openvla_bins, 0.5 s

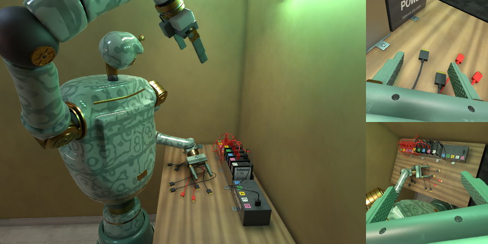R 25 -206 592, 41 56 72, 47 55 -69, 110. L 107 285 1085, 34 71 -62, -93 15 -34, 76. Base. Camera 700, -2 -94 -34

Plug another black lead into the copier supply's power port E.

128 128 128 128 128 128 255 134 140 119 127 131 129 79 128 128 128
